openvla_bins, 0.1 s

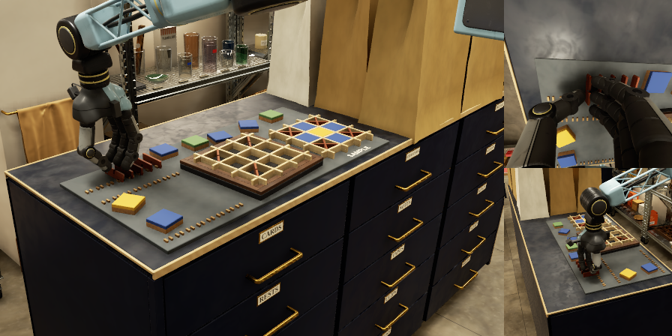R -305 -18 1247, 6 86 50, 68 -40 61, 7, tips 0 -16 176, 30 14 178, 0 14 178, -30 14 178. Base. Camera 574, 2 -91 -42

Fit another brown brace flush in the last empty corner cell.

128 129 129 128 128 128 11 128 128 128 128 128 128 128 128 128 128 128 128 128 128 128
